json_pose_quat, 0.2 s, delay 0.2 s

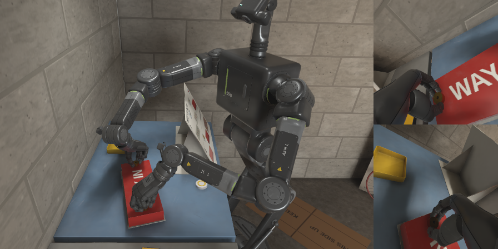R 456 -126 64, 0 0 -100, -87 -50 0, 18, tips 15 30 124, 23 64 125, 6 62 125, -10 42 56, -22 42 51. L 506 120 64, 0 0 -100, -100 10 0, 18, tips 15 -30 124, 24 -63 125, 6 -62 124, -10 -43 56, -22 -42 51. Base. Camera 707 759 750, -42 -77 -49, -88 47 3
{"right": {"position": [0.456, -0.126, 0.064], "rotation": [0.002, 0.866, -0.501, 0.000], "gripper": 0.018, "thumb": [0.015, 0.030, 0.124], "index": [0.023, 0.064, 0.125], "middle": [0.006, 0.062, 0.125], "ring": [-0.010, 0.042, 0.056], "little": [-0.022, 0.042, 0.051]}, "left": {"position": [0.506, 0.120, 0.064], "rotation": [0.001, -0.673, 0.740, -0.002], "gripper": 0.018, "thumb": [0.015, -0.030, 0.124], "index": [0.024, -0.063, 0.125], "middle": [0.006, -0.062, 0.124], "ring": [-0.010, -0.043, 0.056], "little": [-0.022, -0.042, 0.051]}, "base": [0.000, 0.000, 0.000]}

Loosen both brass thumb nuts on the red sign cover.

{"right": {"position": [0.457, -0.126, 0.064], "rotation": [0.003, 0.861, -0.508, 0.000], "gripper": 0.017, "thumb": [0.015, 0.029, 0.124], "index": [0.023, 0.065, 0.125], "middle": [0.006, 0.063, 0.125], "little": [-0.021, 0.042, 0.051]}, "left": {"position": [0.506, 0.121, 0.064], "rotation": [0.001, -0.666, 0.746, -0.002], "gripper": 0.017, "thumb": [0.015, -0.029, 0.124], "index": [0.024, -0.064, 0.125], "middle": [0.006, -0.063, 0.125], "little": [-0.021, -0.041, 0.052]}}
